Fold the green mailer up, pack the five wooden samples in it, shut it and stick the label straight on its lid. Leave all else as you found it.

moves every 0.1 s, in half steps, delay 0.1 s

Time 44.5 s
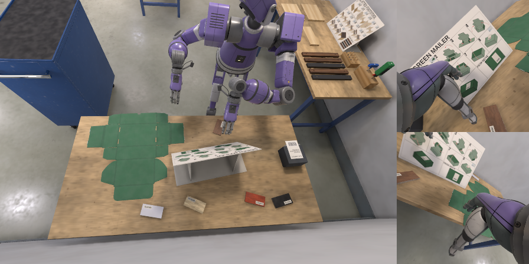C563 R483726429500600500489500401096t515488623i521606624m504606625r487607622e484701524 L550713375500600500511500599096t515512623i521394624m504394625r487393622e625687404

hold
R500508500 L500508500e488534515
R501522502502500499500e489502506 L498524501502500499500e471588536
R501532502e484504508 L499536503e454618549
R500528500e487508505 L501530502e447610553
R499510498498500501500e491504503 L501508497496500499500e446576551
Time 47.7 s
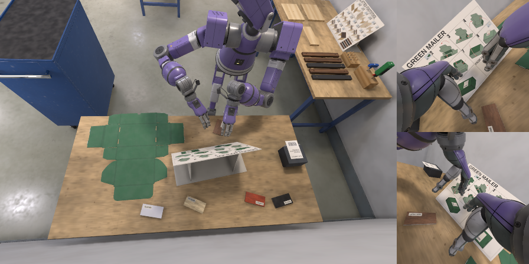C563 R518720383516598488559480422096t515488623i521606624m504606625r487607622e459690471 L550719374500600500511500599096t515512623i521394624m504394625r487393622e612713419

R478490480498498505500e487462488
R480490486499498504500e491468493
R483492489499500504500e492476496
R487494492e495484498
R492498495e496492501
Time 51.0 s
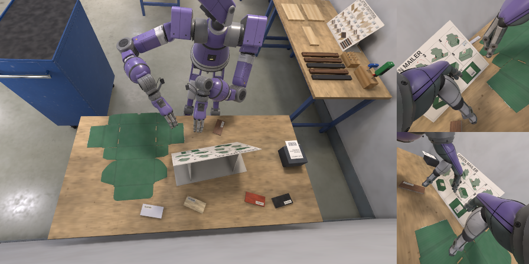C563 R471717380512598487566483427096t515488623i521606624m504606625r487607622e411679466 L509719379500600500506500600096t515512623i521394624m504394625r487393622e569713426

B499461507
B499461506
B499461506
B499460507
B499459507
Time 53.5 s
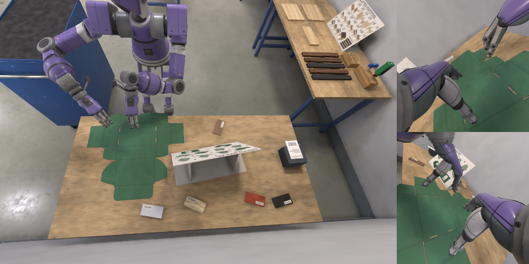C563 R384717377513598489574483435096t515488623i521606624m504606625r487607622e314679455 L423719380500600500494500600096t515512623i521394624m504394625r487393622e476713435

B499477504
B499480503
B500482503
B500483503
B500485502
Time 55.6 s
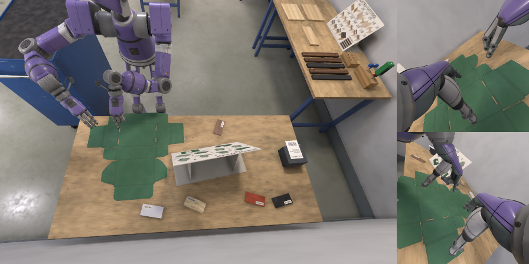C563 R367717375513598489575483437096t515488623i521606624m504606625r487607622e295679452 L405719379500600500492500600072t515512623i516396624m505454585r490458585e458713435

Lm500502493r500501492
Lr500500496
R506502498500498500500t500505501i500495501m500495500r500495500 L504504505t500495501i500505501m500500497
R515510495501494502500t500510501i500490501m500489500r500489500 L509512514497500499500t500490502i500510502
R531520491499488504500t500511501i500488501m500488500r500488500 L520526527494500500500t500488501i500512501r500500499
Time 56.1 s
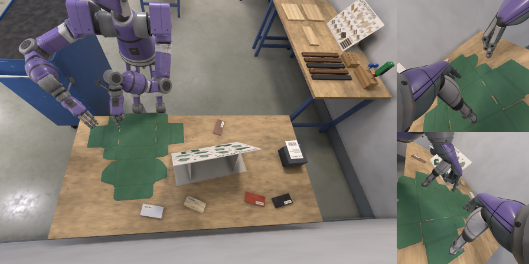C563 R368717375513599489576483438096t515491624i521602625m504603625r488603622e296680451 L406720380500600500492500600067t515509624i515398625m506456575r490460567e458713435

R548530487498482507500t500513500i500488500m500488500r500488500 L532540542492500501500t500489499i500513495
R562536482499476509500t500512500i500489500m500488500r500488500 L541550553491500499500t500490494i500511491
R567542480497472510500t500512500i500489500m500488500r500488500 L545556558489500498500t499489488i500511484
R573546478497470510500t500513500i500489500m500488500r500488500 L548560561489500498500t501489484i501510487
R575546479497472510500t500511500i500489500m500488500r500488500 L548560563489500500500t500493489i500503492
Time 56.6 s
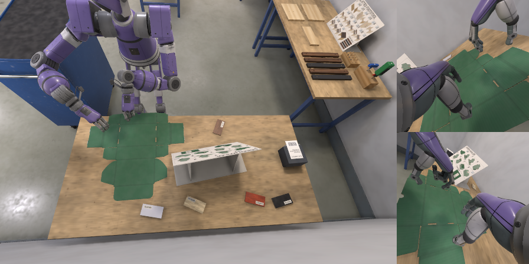C563 R383727370508599490589488455057t515510624i521583626m504583625r488583622e306689440 L416732393501600490492510599036t515489616i516420612m506456574r490460566e471723449

R575544479497472510500t500510500i500488500m500488500r500488500 L545558560489498500500t500495493i500502497e575514577
R573544478497472510500t500509500i500494500m500495500r500495500 L543556559489498498500t500495498i501504499m500500499r500500499
R571544479497472510500t500502500i500494500m500495500r500495500 L537550550491500499500t500500499i500502500m500501500r500500499
R568542482499474509500t500503500 L528536537494500500500t500497499i500503500
R556534484499478509500t500502499i500497499m500498499 L516520522t500500499i499499500m500500501r500500501
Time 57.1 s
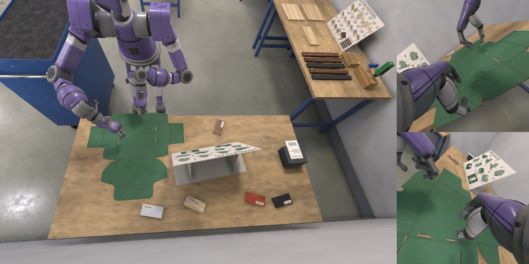C563 R403739364502600490598496481032t515523624i521569626m504570625r488570622e326697426 L427746408501598480492520598026t516482607i516425607m506457574r490460565e490726470

R538524488498484505500t501513497i500492498m500496499 Li500499500m500499500
R523514492499490503500t500501500i500499500m499500500 L501502502
R510506498t500506499i500497500m500498500 Lt500501500
Rt499496502i500504501m500501501
R500500500t500497501
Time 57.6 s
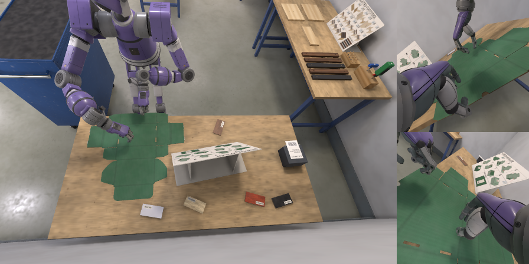C563 R410744362499600490600500492021t515530623i521564625m504567625r488568622e337698420 L429748409501598480491520598027t516482606i516424607m506456574r490460566e493726474

hold
R500506500 L499502498
R498520501 L499506498
R496534499 L499508498
R496544499 L497512497
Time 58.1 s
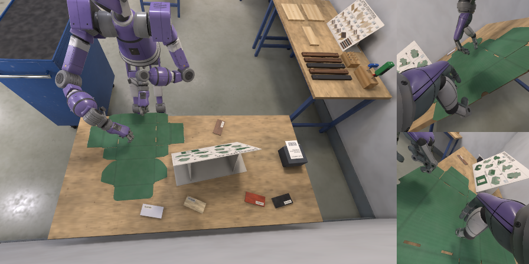C563 R410747362499600490600500491027t515526624i521567625m504568626r488568622e337698421 L429749409501598480491520598027t516482606i516424607m506456574r490460566e493726474

R497542499 L497512497
R497536499 L497510499
R498528501 L499508498
R500520500
R498522501
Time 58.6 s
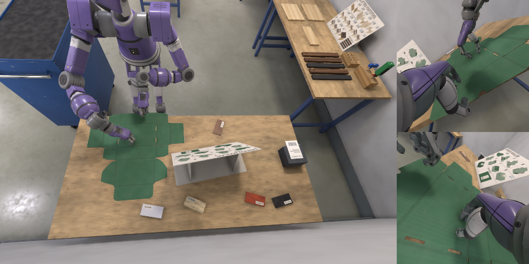C563 R410754362500599490600499491026t515526624i521566625m504568626r488568622e339702422 L428751409502598480491520598027t516482606i516424607m506456574r490460566e492726474

L499500498
Rt500501500i500502501
Ri500503501
hold
Rt500502500i500504501
hold
Ri500505501 L501500496
Rt500502500
hold
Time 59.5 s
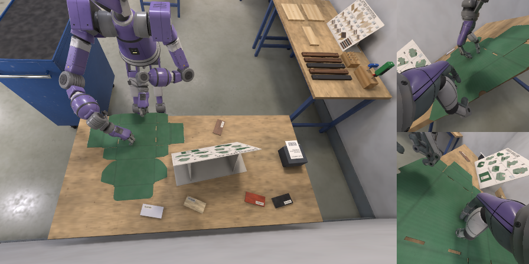C563 R410755362500599490600499491027t515525624i521566625m504568626r488568622e339702422 L428751409502598480491520598027t516482606i516424607m506456574r490460566e492727474

Rt500502500i500505501
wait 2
R498526501t500502500i500506502 L501502497496500499500
R498532501 L499504498489500498500
L501506502482500498500
Rt500503500 L501506502476500498500
Ri501508502 L501508504471500498500e513498523
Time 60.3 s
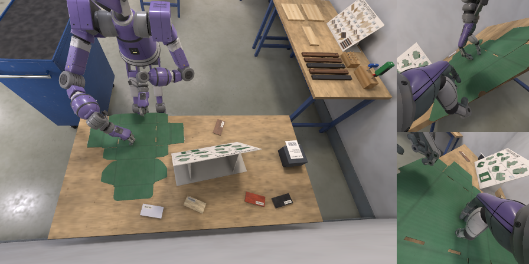C563 R410754362500599490600499491027t515525624i521566625m504568626r488568622e340702422 L428752409503596472492528596027t516482606i516424607m506456574r490460566e493727476

L499508504471500496500
L499506503478500497500
Rt500504500i500509502 L500506500485502499500
R496534501501500502500 L501524496
Ri500509502 L501544491498500501500
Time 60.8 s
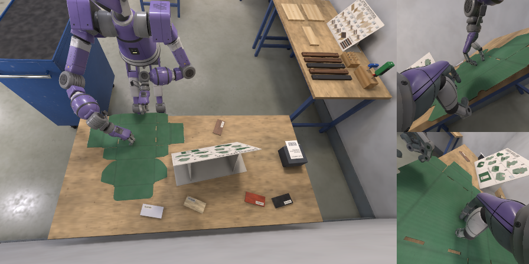C563 R410754362500599490600499491027t515525625i521566625m504568626r488568622e340702422 L428753410504587451493549587027t516482606i516424607m506456574r490460566e495726482

Ri500510502 L501542485
L503528478
L503512467
L503504461e497498475
Rt499504499i500511501 L504502471e500498481
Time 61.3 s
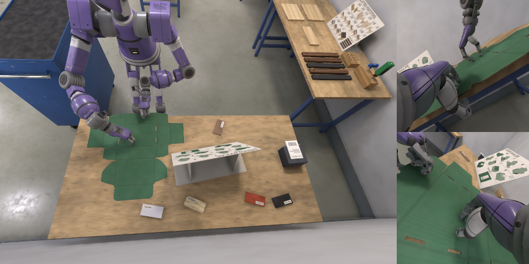C563 R410754362500599489600499491026t515526625i521566625m504568626r488568622e339702422 L428761405504587450493550586027t516482606i516424607m506456574r490460566e494727481

Le501498491
hold
Ri500510502
Rt499503500
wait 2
Rt499502500 L501504497
hold
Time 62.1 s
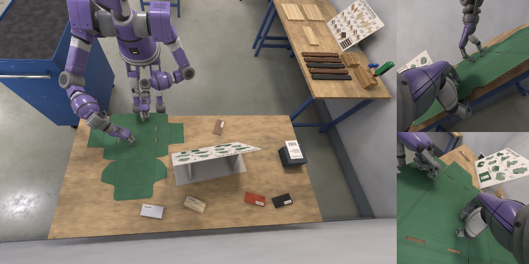C563 R409755362500599489600499491026t515527624i521567625m504568626r488568622e339702422 L429761402504587450493550586027t516482606i516424607m506456574r490460566e494726479

hold
Ri500510503 L501502496
hold
Ri500511503 L501498496500500500500
Ri500512502 L501490496497500499500
Ri500513502 L502484495
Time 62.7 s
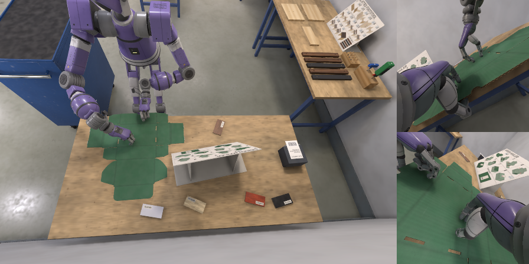C563 R410754362501599489600499491026t515525625i521566626m504568626r488568622e339702422 L429761402504587450493550586027t516482606i516424607m506456574r490460566e494727479

L501484496498500501500
Ri500513502 L501482496501500502500
Ri500514502 L502482495504500501500
L501480491511500500500t500499500
L502478489515498501500
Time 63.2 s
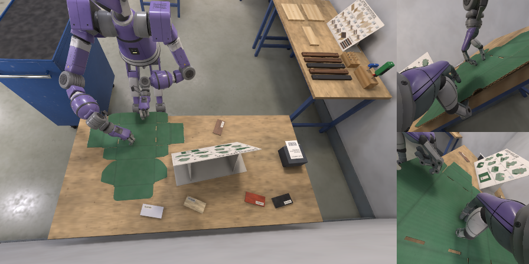C563 R410754362501599490600498491026t515526625i521566626m504568626r488568622e339702423 L429756402504587451493549587028t516483607i516424607m506456574r490460566e495726478

R498534501i500515502 L501474485518500502500
Ri501515501 L501468480520500503500
L501466474522500503500
Rt500503500 L502468470522500501500t500498498e490492450
L502470465520500501500
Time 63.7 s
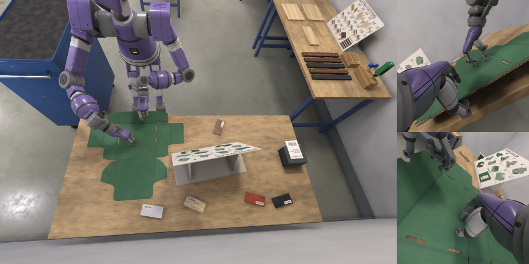C563 R409755362500599489600499491026t515527624i521568625m504568626r488568622e339702422 L429749398503594466492534594028t516483608i516424607m506456574r490460566e493726472

Rt499502500 L503474461522500503500t501497497
Rt499501500 L504478458518500502500
L503482456509500501500
L505488454
L506492451
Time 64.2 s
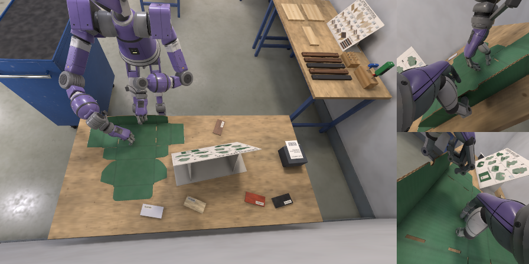C563 R409754362500599489600499491026t515527624i521569625m504568626r488568622e339702422 L430743389502598479492521597026t517481606i516424607m506456574r490460566e490723460

Rt499500500i501511502 L506498451
L507506449t499500499e497488474
Rt498500500 L506514451
Ri501510502 L507518455
Rt498500500 L506522457
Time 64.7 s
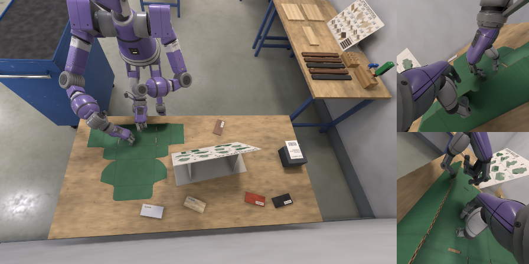C563 R409754362500599489600499491027t515527624i521569625m504568626r488568622e339702422 L430743378502598479492521597026t517482606i516424607m506456574r490460566e488721454

Ri501510503 L506530457
L504530464t499500500
L504520477t499500500
Rt500499500i501511502
Rt501499501 Lt501500500
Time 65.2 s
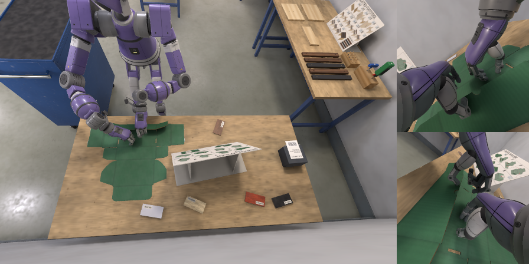C563 R410754361501599489600497491026t514527624i520567626m504568626r488568622e339702423 L431747371502598479492521597027t515482606i516424607m506456574r490460566e486720451

hold
Rt502499500 L503510497t500505504i499495504
Ri502511501 L502496512t499511513i499489513
L501486521t497516518i499485517
L502482516t500519513i500487512
L502474510500502500500t503510505
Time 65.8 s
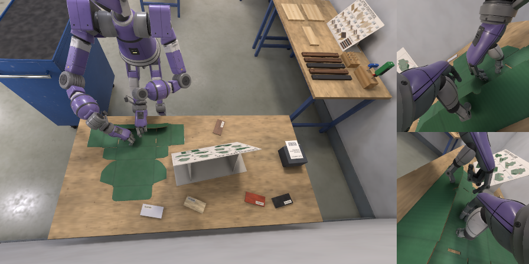C563 R410754361501599489600498491026t514526624i521568625m504568626r488568622e339702423 L431744373502598479492521597046t514494619i515412621m506456574r490460566e487720452

Rt502499501 L504462511502506499500t504504501i500495501e518486491
L514458521502510499500t504499500i500497500
Rt502498501 L528462530504516499500t502497500
L540476541508524497500
L549488548509530497500t500498500
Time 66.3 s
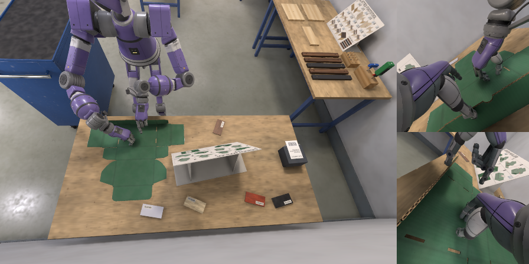C563 R410754361501599489600498491026t515527624i521568625m504568626r488568622e339702422 L434734379501598480499520598061t518505624i515403626m506456574r490460566e494717452

L556496554510534498500t499499501
Rt502497501 L556498556510536498500t497500501
Ri501510502 L556498554511534496500t497500500
L554498555511534496500
L556498556510534498500
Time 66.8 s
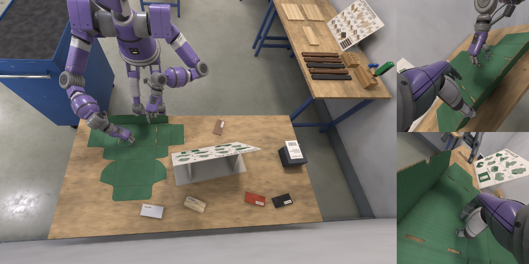C563 R410754361501599489600498491026t515527624i521568625m504568626r488568622e339702422 L448732394499599488529512595060t516504625i515402626m506456574r490460566e516706465

Rt502497501i501510502 L556498556510534498500
L553498553512534498500
L550502550512532498500
Rt502496501 L545510543508528499500
L534524530506520500500
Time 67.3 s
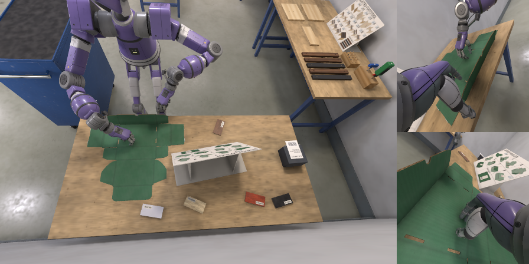C563 R410754361501599489600498491026t515527624i521568625m504568626r488568622e339702422 L463731410500600497558503581060t515504624i515402626m506456574r490460566e533683480

Rt503496501 L521540518504512499500
L509552507
L502548499
L501538497503500501500
Ri500510502 L505526490502498499500
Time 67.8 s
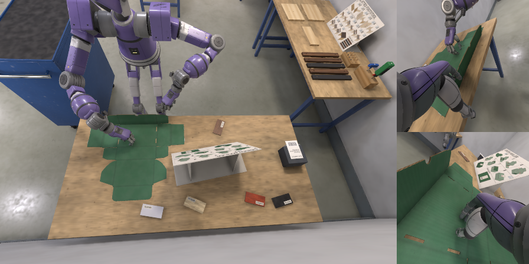C563 R410754361501599489600498491026t515527624i521568625m504568626r488568622e340702422 L468741415500600499566500575060t515504624i515402626m506456574r490460566e535678485

L511520479500492500500
Rt503496501 L514516467500484500500
L506510457500478500500e489528483
Rt503496501 L497502450500474500500
L485496446500470500500
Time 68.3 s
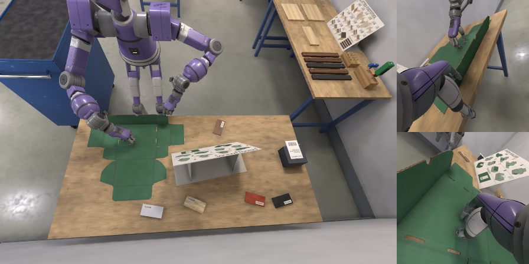C563 R410754361501599489600498491026t514526624i521567626m504568626r488568622e340702422 L470746409500600500558500581060t515504624i515403626m506456574r490460566e533684482

L473492444500470500500
Rt504495501 L462492448500472500500
Ri501511501 L453492458499472498500i500497499
L446492473499472498500i500496499
L442494487500472500500i500496499
